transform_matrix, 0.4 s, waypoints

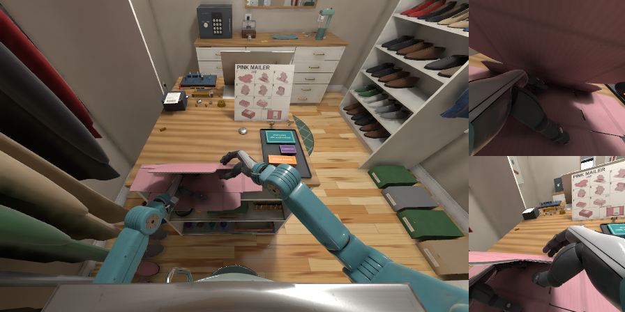R 443 38 109, 5 80 -60, 100 -6 0, 48, tips 15 15 124, 21 78 126, 4 78 125. L 430 130 22, 33 -75 -57, -92 -38 -2, 96, tips 15 11 123, 21 -104 125, 4 -104 125. Base. Head 0 50. Camera 126 0 553, 64 0 -77, 0 -100 0
right matrix: 0.039 0.998 0.047 0.443 0.596 -0.061 0.800 0.038 0.802 -0.003 -0.597 0.109; gripper: 0.048; thumb: 0.015 0.015 0.124; index: 0.021 0.078 0.126; middle: 0.004 0.078 0.125
left matrix: 0.200 -0.924 0.326 0.430 -0.537 -0.381 -0.753 0.130 0.820 -0.025 -0.572 0.022; gripper: 0.096; thumb: 0.015 0.011 0.123; index: 0.021 -0.104 0.125; middle: 0.004 -0.104 0.125
base: 0.000 0.000 0.000
head: -0.001 0.872

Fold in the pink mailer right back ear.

right matrix: 0.027 0.999 0.047 0.524 0.395 -0.054 0.917 0.039 0.918 -0.006 -0.396 0.132; gripper: 0.047; middle: 0.004 0.076 0.125
left matrix: 0.223 -0.924 0.312 0.428 -0.534 -0.384 -0.753 0.130 0.815 0.001 -0.579 0.016; thumb: 0.015 0.010 0.123; middle: -0.001 -0.102 0.126
head: -0.003 0.872
